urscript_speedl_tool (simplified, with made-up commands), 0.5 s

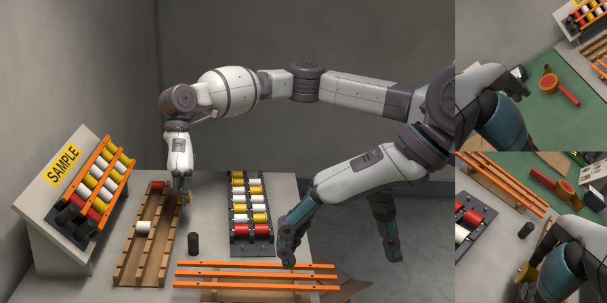R -115 634 1089, -2 100 9, 0 9 -100, 14, tips 21 33 153, 23 81 155, 9 55 79. L 157 392 524, 0 100 0, 100 0 -4, 119, tips 22 14 152, 30 -130 154, 6 -130 154. Base. Camera 726, 0 42 91, 100 0 0

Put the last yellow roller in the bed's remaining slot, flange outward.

right: speedl(in_tool([0.151, -0.175, 0.011, -0.24, 0.00, -0.03]), a=5)
right: rq_move(255)
right: set_thumb([0.000, 0.000, 0.000])
right: set_index([0.000, 0.000, 0.000])
right: set_middle([0.000, 0.000, 0.000])
left: speedl(in_tool([0.000, 0.000, 0.000, 0.00, 0.00, 0.00]), a=5)
left: rq_move(0)
left: set_thumb([0.000, 0.000, 0.000])
left: set_index([0.000, 0.000, 0.000])
left: set_middle([0.000, 0.000, 0.000])
set_base([0.000, 0.000, 0.000])
